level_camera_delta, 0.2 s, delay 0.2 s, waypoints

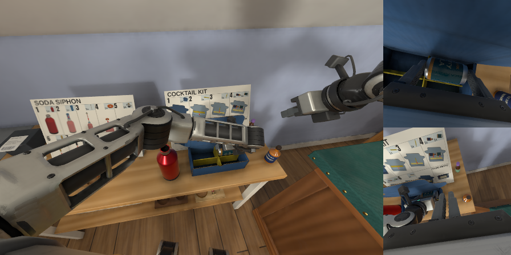R 303 257 310, -9 82 57, 99 0 16, 8. L 166 477 346, -8 87 49, 99 0 15, 91. Base. Camera 566, 0 72 70, 100 0 0

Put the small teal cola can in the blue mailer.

R500500500499499499501 L500519501500500500490 B500500500
